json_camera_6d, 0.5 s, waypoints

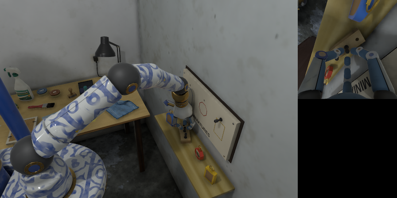R 175 130 1050, 20 74 64, 91 -38 16, 20, tips 0 -18 146, 15 9 146, -16 9 147. Base. Camera 820, -4 -79 -62
{"arm": {"position": [0.175, 0.130, 1.050], "rotation": [-0.358, -0.555, 0.751, 0.913, -0.378, 0.156], "gripper": 0.020, "thumb": [0.000, -0.018, 0.146], "index": [0.015, 0.009, 0.146], "middle": [-0.016, 0.009, 0.147]}, "base": [0.000, 0.000, 0.000]}

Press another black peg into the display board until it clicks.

{"arm": {"position": [0.178, 0.149, 1.065], "rotation": [-0.358, -0.560, 0.747, 0.912, -0.381, 0.151], "gripper": 0.010, "thumb": [0.000, -0.013, 0.146], "index": [0.011, 0.007, 0.146], "middle": [-0.011, 0.006, 0.147]}, "base": [0.000, 0.000, 0.000]}
